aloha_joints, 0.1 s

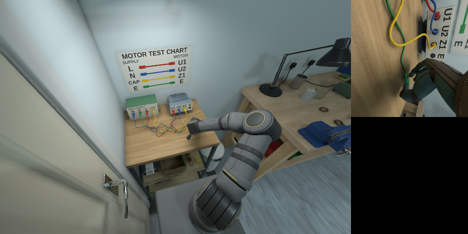R joints 60 58 55 119 40 -54 -113, 515 -152 8, 8 -63 -77, 99 13 0, 11, tips 14 22 91, 14 56 92, 6 36 62. Torso joints 572. Base. Head -14 48. Camera 16 138 693, 65 -17 -74, -25 -97 0
[1.051, 1.006, 0.954, 2.083, 0.690, -0.950, -1.968, 0.13, 0.014, 0.022, 0.091, 0.014, 0.056, 0.092, 0.006, 0.036, 0.062, 0.572, 0.000, 0.000, 0.000, -0.252, 0.831]

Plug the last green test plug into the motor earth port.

[1.040, 1.030, 0.935, 2.073, 0.662, -0.955, -1.954, 0.06, 0.014, 0.026, 0.091, 0.014, 0.051, 0.092, 0.006, 0.036, 0.062, 0.572, 0.000, 0.000, 0.000, -0.252, 0.831]
